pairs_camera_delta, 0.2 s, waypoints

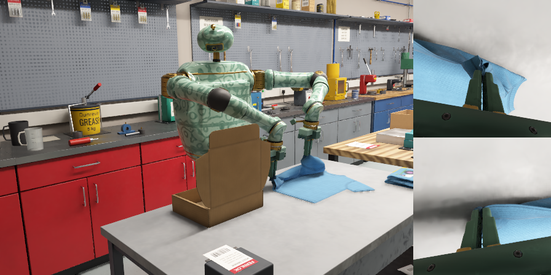R 282 159 1597, -3 96 28, 76 -16 63, 4. L 464 70 1702, -4 96 28, 76 -15 63, 4. Base. Camera 525, -4 -98 -19

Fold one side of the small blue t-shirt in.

R: position x=-9 y=+4 z=+11 rotation rx=-1.5 ry=+0.3 rz=-1.3 grip=+1 | L: position x=-15 y=+0 z=+18 rotation rx=-2.2 ry=-5.1 rz=-2.6 grip=+2
